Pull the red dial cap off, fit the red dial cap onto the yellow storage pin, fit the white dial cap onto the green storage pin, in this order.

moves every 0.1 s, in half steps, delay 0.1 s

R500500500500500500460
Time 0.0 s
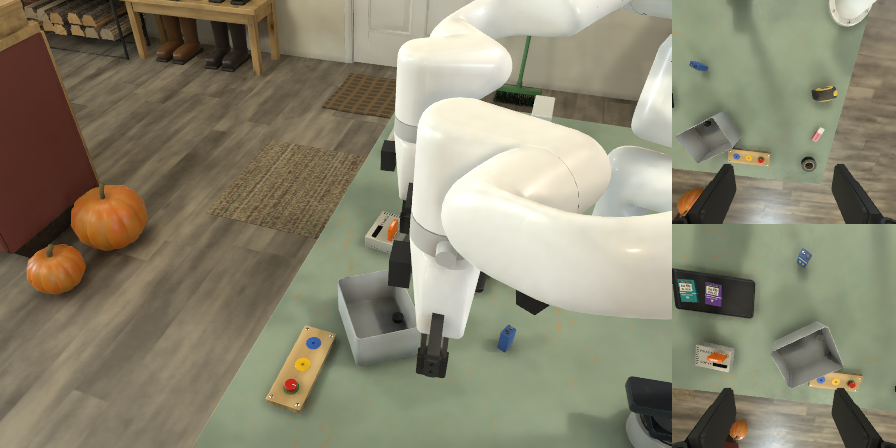C540 R528651430500600500478500402089e628573464 L525632350500600500478500403089e597573271

R486510488500508500460
R466526471499522498460
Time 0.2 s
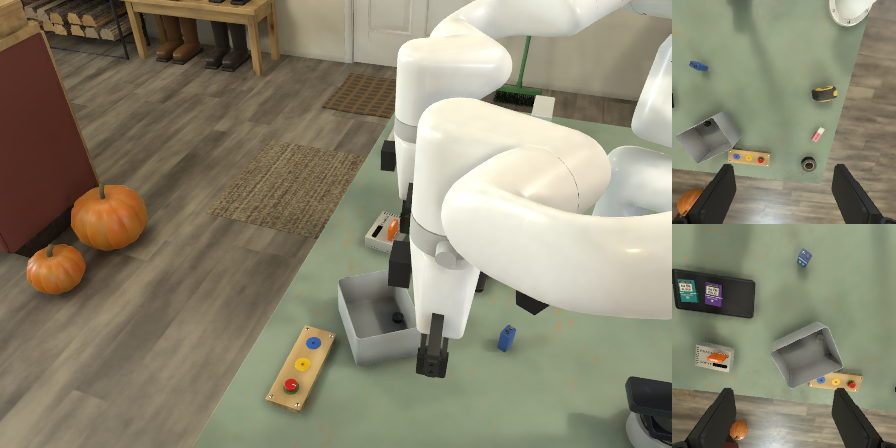C540 R527651430500600500477500403089e628573464 L525632350500600500478500403089e597573271

R448542454499536496500
R432550445496552495460
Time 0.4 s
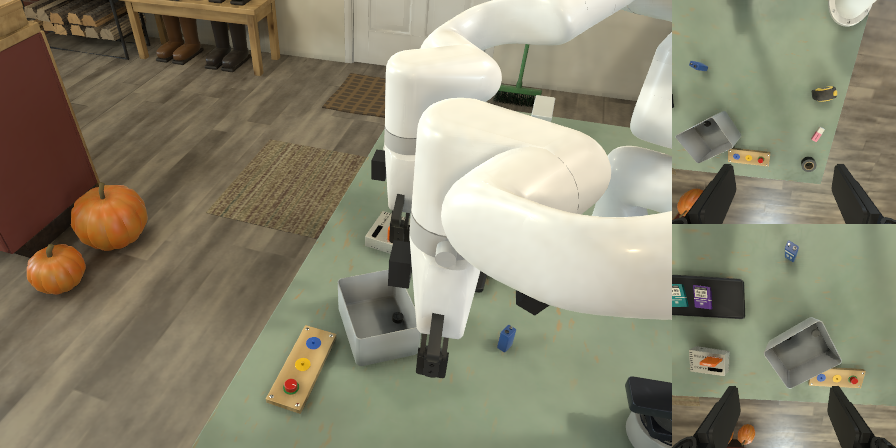C540 R523655426502600500467500406079e624572459 L525632350500600500478500402089e597573271

R428556436495562494461
R429556438495566494500
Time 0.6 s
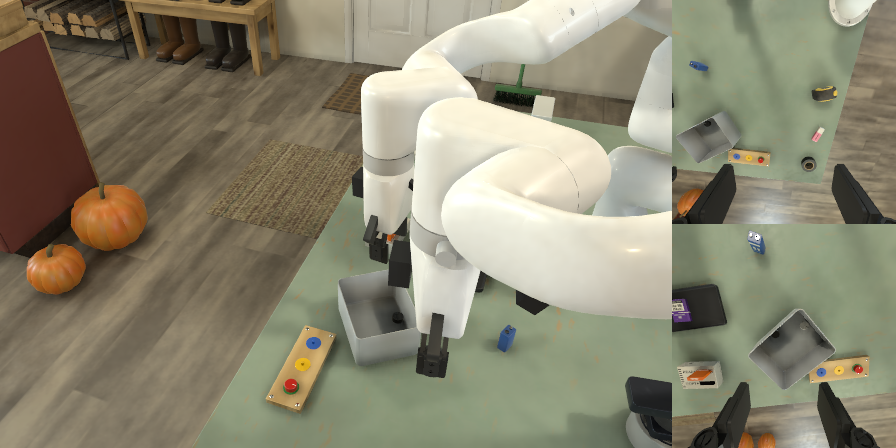C540 R515661420504600498448501415062e616572448 L525632350500600500478500403089e597573271

R430554442495568496500
R431554444493570498500
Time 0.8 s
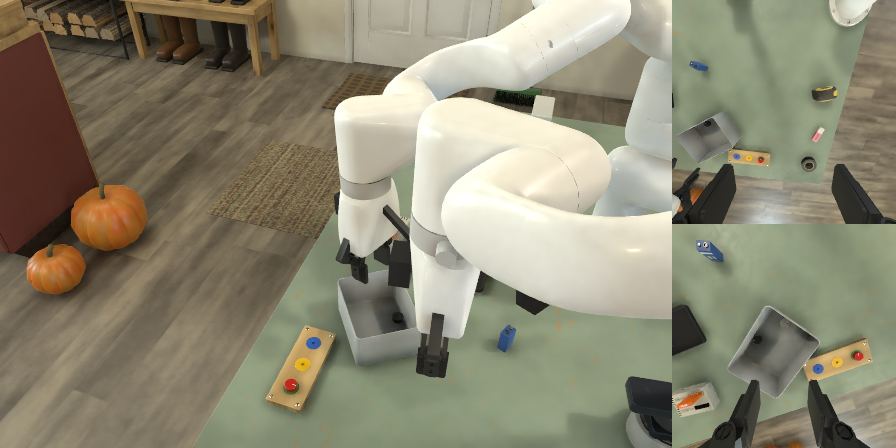C540 R508667413506600496428501430043e607574436 L525632350500600500478500403089e597573271

R430556442492572499500
R432556441492570499500e444550437
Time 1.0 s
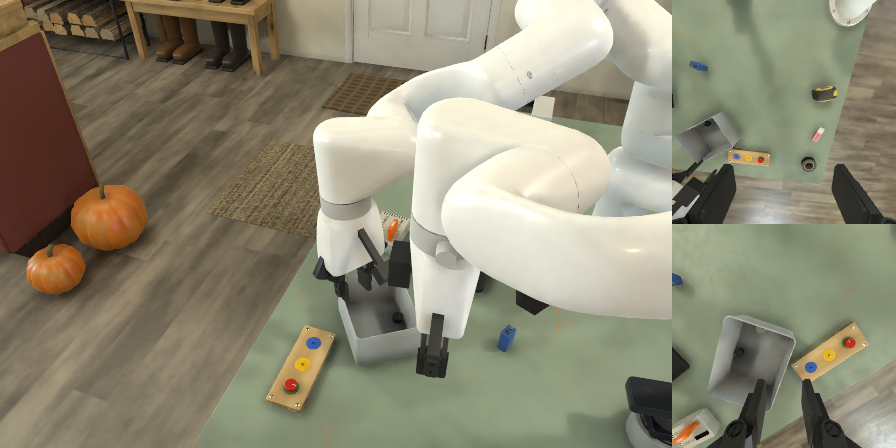C540 R500673407505600492412501452036e600578428 L525632350500600500478500403089e597573271

R430556442493568500500e447554442
R427560437491568502500e446560448
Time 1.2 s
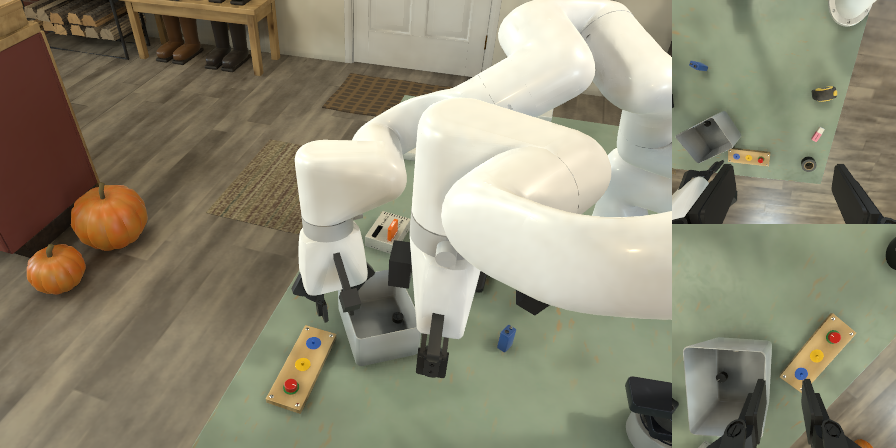C540 R493679400504599489403501476036e593584421 L525632350500600500478500403089e597573271

R429564441491562502500
R435560446492550503500
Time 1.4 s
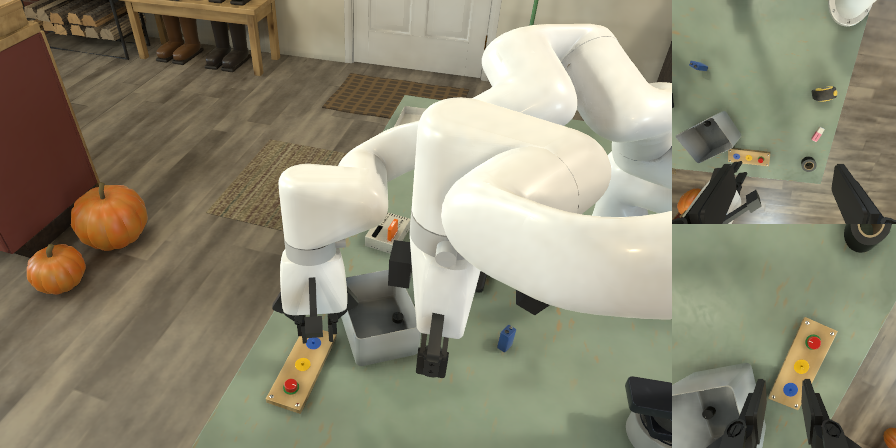C540 R485686394501599486400501501036e587590415 L525632350500600500478500403089e597573271

R448552456494534502500
R466542471497516502500
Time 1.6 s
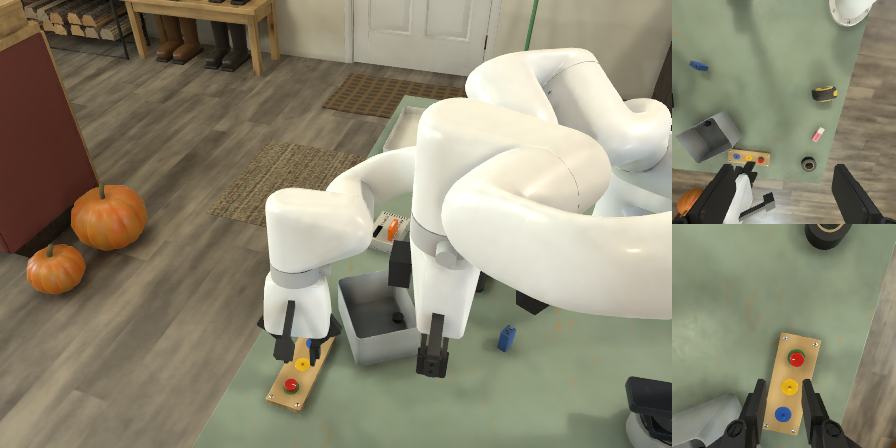C540 R479692388498599484402501517036e582597411 L525632350500600500478500403089e597573271

R479526485
R491510494
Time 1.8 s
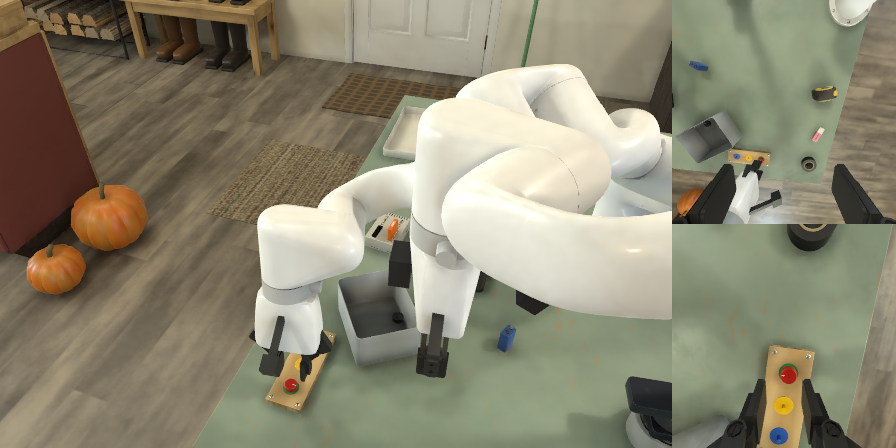C540 R476696385497599483402501522036e578602409 L525632350500600500478500403089e597573271

R497500500498502501500
hold
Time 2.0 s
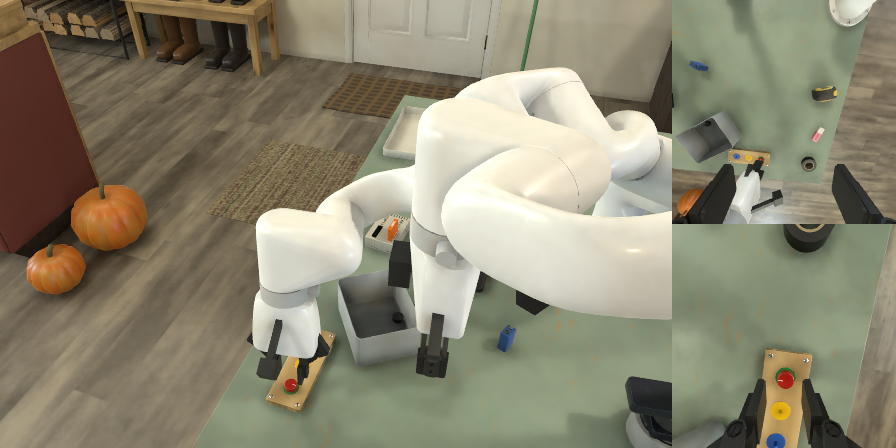C540 R475697385496598483402500522036e578603409 L525632350500600500478500403089e597573271

hold
hold
hold
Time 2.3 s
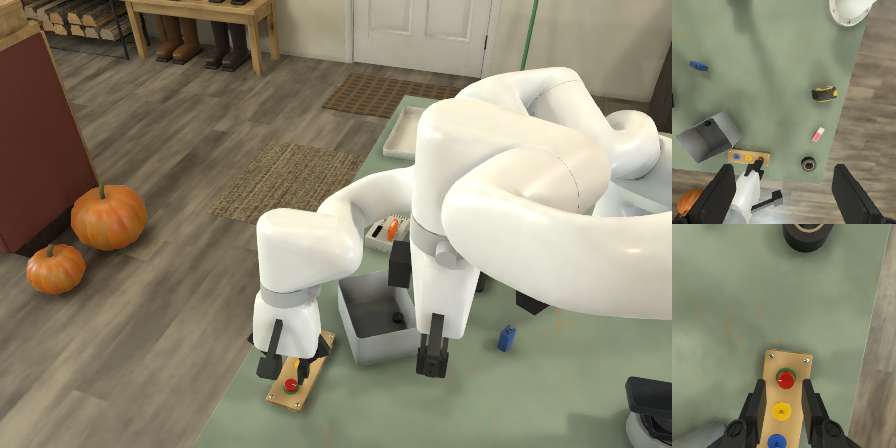C540 R475697385496598483403500522036e578603409 L525632350500600500478500403089e597573271

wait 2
R497510500
R496522501
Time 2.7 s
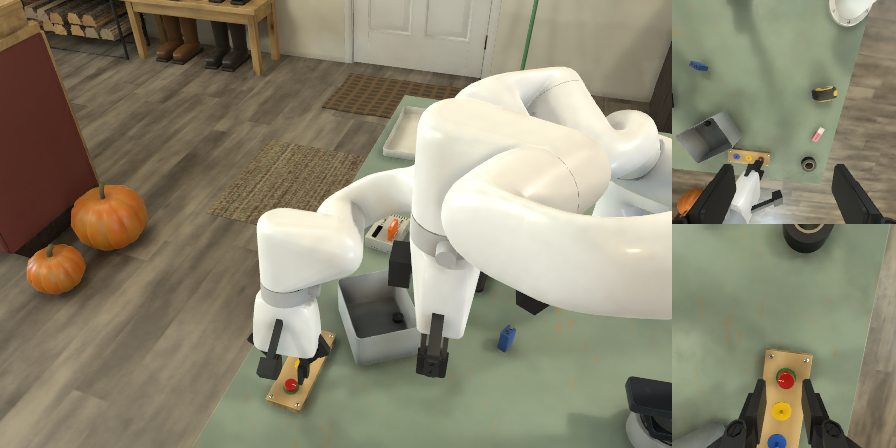C540 R475697385496598483403500522036e578603409 L525632350500600500478500403089e597573271

R498530501
R497526500
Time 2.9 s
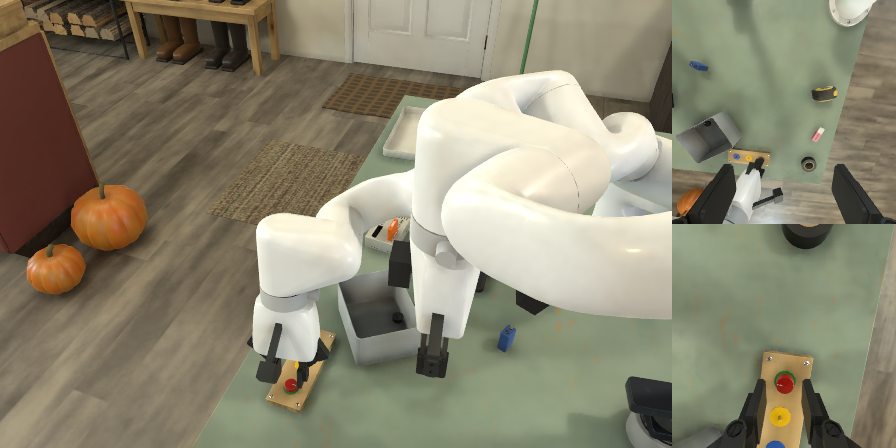C540 R475700385496598483403500522036e577604409 L525632350500600500478500403089e597573271

R497520500
R499518498
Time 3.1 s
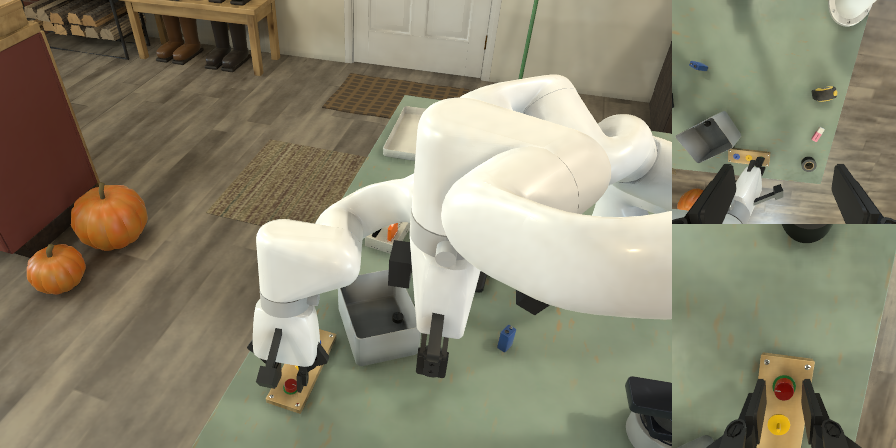C540 R474702385496598483403500522036e576606409 L525632350500600500478500403089e597573271

hold
hold
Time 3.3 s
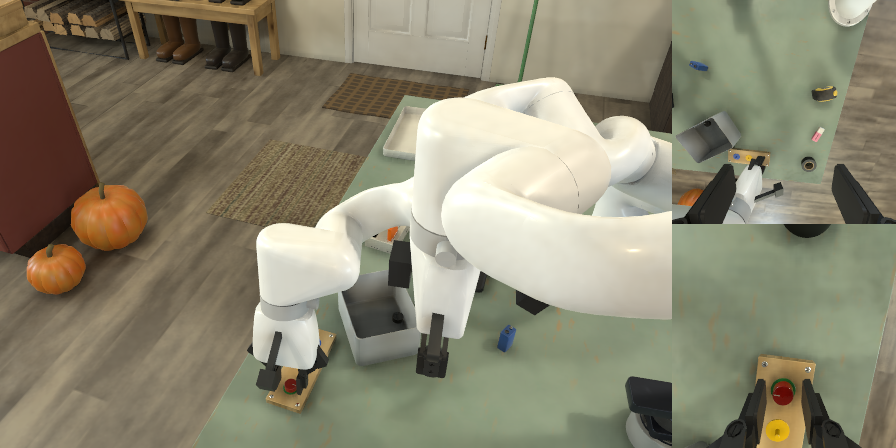C540 R474704385496598483403500522036e575607409 L525632350500600500478500403089e597573271

hold
R501500502500500500476
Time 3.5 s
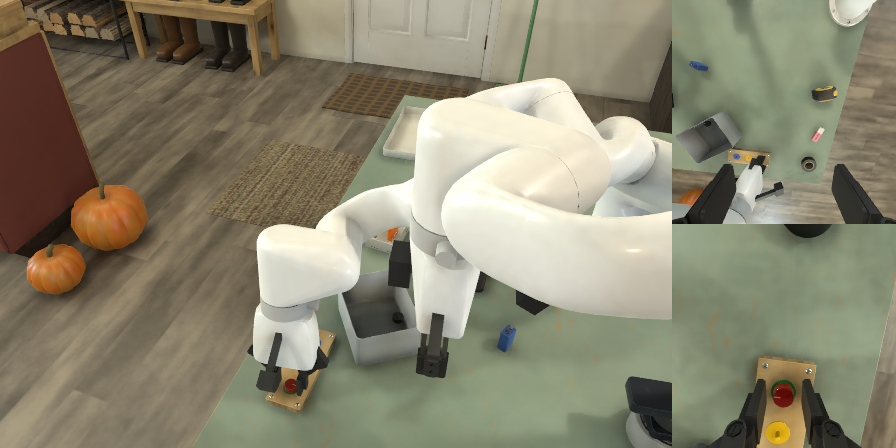C540 R474704385496598483403500522036e575607408 L525632350500600500478500403089e597573271

hold
hold
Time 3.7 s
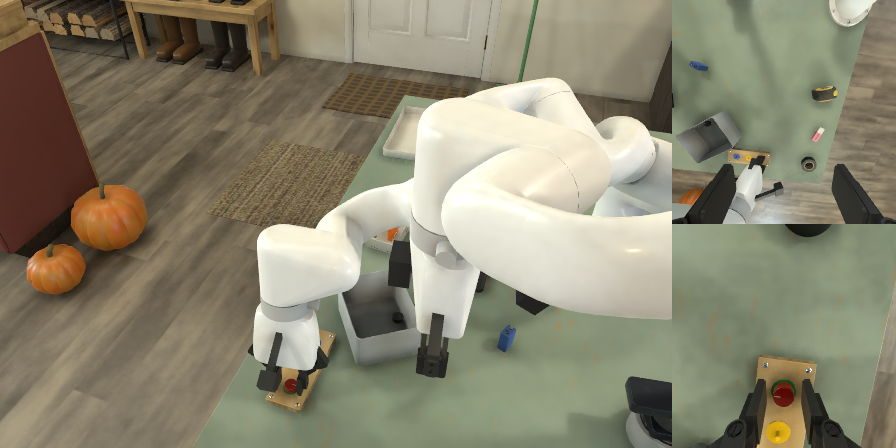C540 R474704385496598483403500522034e575607408 L525632350500600500478500403089e597573271

hold
hold
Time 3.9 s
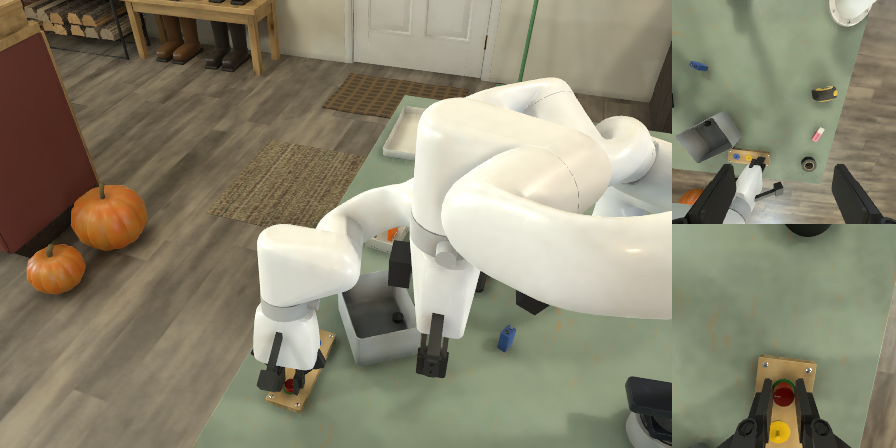C540 R474704385496598483403500522021e575607409 L525632350500600500478500403089e597573271

hold
hold
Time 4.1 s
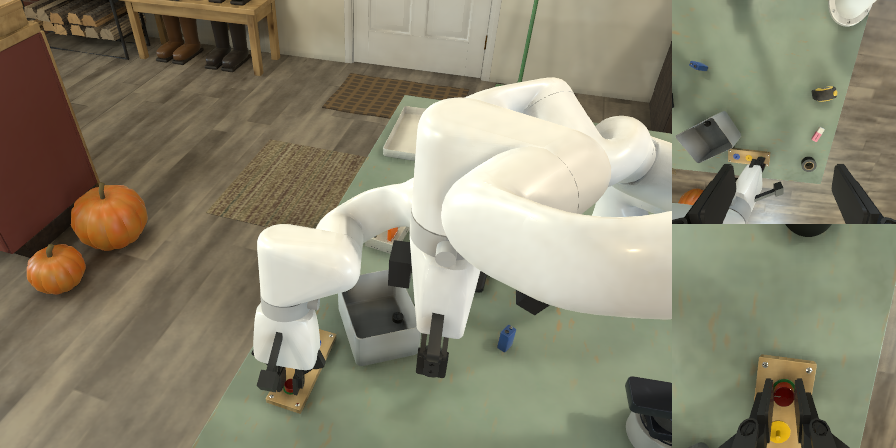C540 R474704385496598483403500522021e575607408 L525632350500600500478500403089e597573271

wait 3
R499496498
R499492498
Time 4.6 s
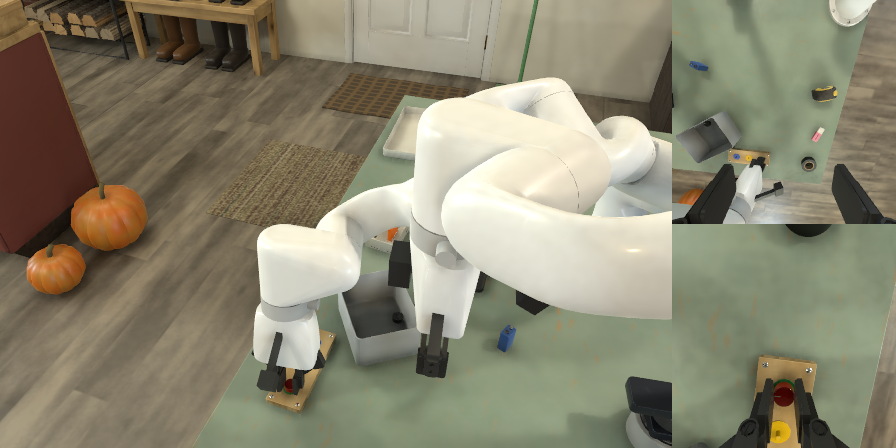C540 R474704385496598483403500522021e575607409 L525632350500600500478500403089e597573271

R499486498
R500482500
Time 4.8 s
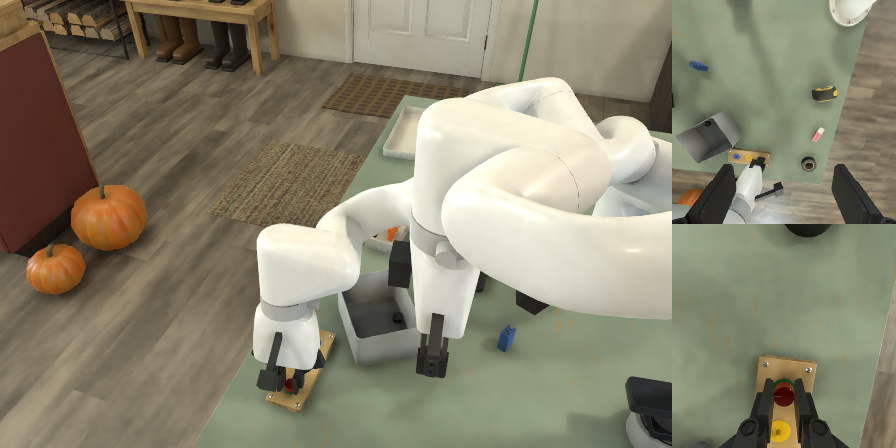C540 R474704385496598483403500522021e575606409 L525632350500600500478500403089e597573271

R503478508
R507478520
